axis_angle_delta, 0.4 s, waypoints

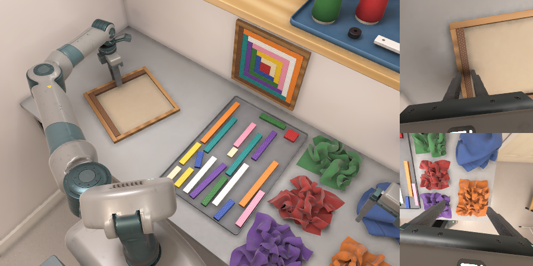R 520 -333 282, 0 0 -100, 0 -100 0, 128. L 508 787 34, 0 0 -100, -21 -98 0, 31. Camera -31 -240 1172, 42 41 -81, 70 -72 -1

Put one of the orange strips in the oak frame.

right position: 0.0 0.0 0.0; rotation: 1.00 -0.06 0.03 0.1
left position: 2.3 -4.9 2.9; rotation: 0.08 0.10 0.99 2.4
